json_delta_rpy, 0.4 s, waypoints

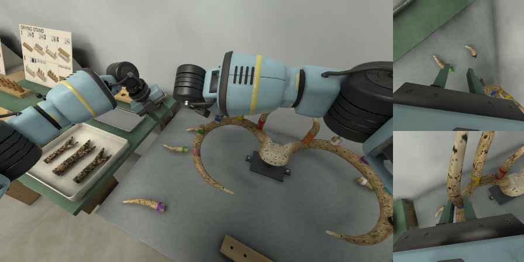R 627 -76 204, 53 -43 -73, -64 -77 0, 21. L 665 122 137, 12 -44 -89, 33 -83 46, 41. Base. Head 0 46. Camera 200 0 538, 70 0 -72, 0 -100 0

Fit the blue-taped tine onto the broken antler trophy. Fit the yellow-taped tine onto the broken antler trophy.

{"right": {"position": {"x": -0.1, "y": 0.2, "z": -2.2}, "grip": 0.38}, "left": {"position": {"x": 0.1, "y": 0.0, "z": -0.1}}, "base": {"forward": 0.2, "left": -0.1, "turn_left": 0.0}}
